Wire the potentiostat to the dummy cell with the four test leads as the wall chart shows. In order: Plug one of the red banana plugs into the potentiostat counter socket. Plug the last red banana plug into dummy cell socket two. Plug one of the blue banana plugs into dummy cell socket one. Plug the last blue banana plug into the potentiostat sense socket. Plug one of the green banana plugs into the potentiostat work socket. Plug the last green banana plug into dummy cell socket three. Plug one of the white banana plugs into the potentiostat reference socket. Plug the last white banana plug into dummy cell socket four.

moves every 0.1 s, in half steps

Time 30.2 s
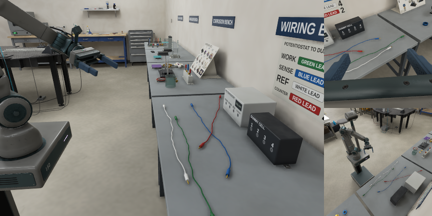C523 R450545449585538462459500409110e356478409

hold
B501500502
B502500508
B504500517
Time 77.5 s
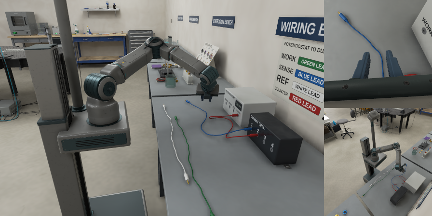C523 R561608533511576564598500483030e491538550

R468502573500460500500e483478504
R468502571500460500500e482486508
R468506571500462500500e486494509
R468514571500462500500e489488504
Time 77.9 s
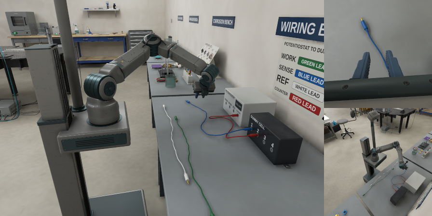C523 R553610551490576564599500515030e487535552

R468518573500460500500
R468522573500462500500
R468528571500464500500
R475526556500470500500
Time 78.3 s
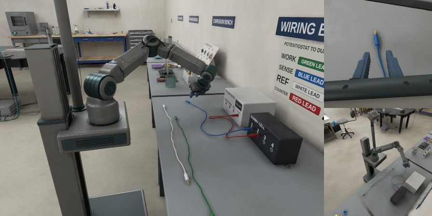C523 R547614565474576559592500540030e484537555

R483520539500480500500
R491510521500490500500
R496504507
hold
hold
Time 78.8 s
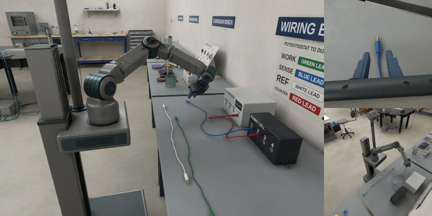C523 R545617570468576557587500548030e484539556

hold
hold
R491514512
R484528525
R483536531e484522519
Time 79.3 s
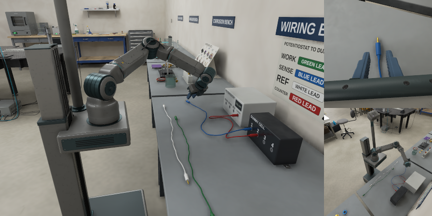C523 R543620573468576557588500548030e483540558

R486536528
R487530520
R494518511
R497514505
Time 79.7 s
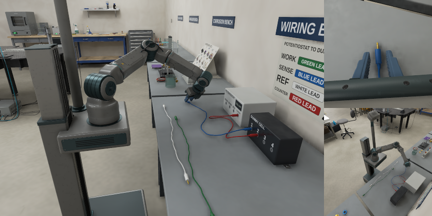C523 R541626577468576557588500548030e481544560

R497514503
R500510502
hold
hold
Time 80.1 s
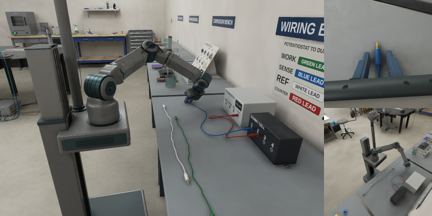C523 R540628578468576557588500548029e481545560

R500500500500500500470
hold
hold
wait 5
R498496498
